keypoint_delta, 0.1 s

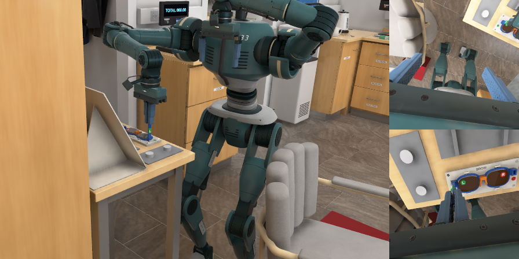R -128 477 1315, -1 100 0, -77 -1 64, 5. L 89 260 1304, 0 100 0, -85 0 53, 110. Base. Camera 564, 2 36 93, 100 -5 0

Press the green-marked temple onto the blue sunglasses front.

R500500500508500493491500507 L500500500 B500500500
